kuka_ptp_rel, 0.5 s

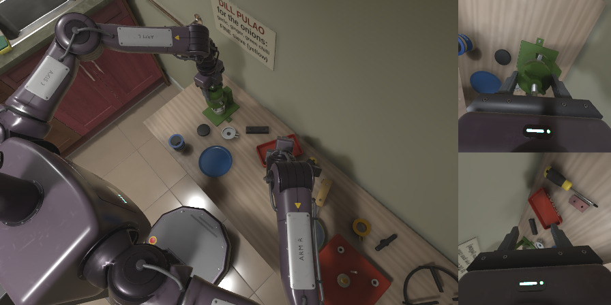R joints 56 71 -57 116 -59 -17 9, 533 -242 200, 52 25 -82, -74 -34 -58, 68. L joints 104 10 -128 62 -63 28 57, 609 116 150, 0 0 -100, 100 3 0, 67. Torso joints 827. Base. Camera 237 -373 952, 24 32 -92, 62 -78 -11

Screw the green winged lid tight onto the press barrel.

R: PTP_REL {A1 0.07, A2 0.07, A3 0.07, A4 0.13, A5 -0.11, A6 0.04, A7 0.12}
L: PTP_REL {A1 -0.39, A2 0.09, A3 0.93, A4 -0.50, A5 -1.05, A6 -0.39, A7 -55.17}
L: GRIP(55.9)
